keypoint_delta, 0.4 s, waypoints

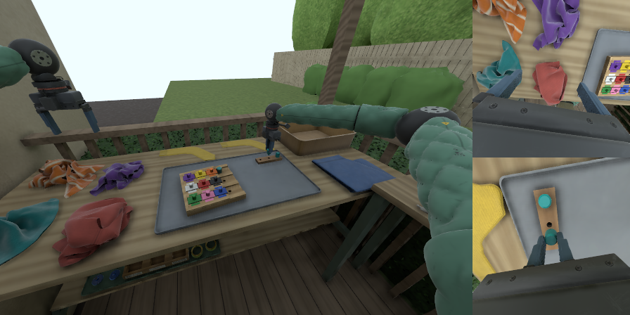R 186 430 778, 0 100 0, 38 0 -92, 23. L -552 207 512, 0 100 0, 99 0 16, 110. Camera 1315, 0 53 85, 100 0 0

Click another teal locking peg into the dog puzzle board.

R392500409510500479492500520 L500500500
